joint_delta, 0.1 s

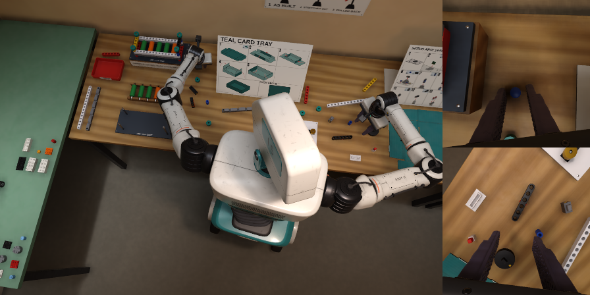R joints 72 61 -86 93 -100 78 84, 469 -361 118, 0 0 -100, 78 62 0, 55. L joints 59 40 -73 46 65 -53 -150, 631 454 21, 32 12 -94, 34 -94 0, 34. Torso joints 385. Base. Camera -209 29 1524, 28 12 -95, 28 -96 -4

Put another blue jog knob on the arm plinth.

L496501500503495510505474 B500500500
